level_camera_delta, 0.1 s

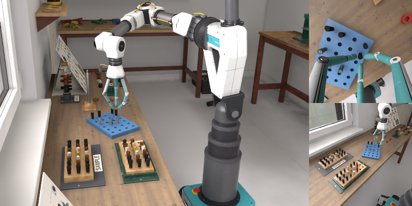R -166 629 1543, 0 100 0, 82 0 58, 21, tips 0 -17 200, 15 8 200, -15 8 200. Base. Camera 700, 1 37 93, 100 -2 0

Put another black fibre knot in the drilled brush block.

R499505500500500500501i500500500m500500500 B500500500
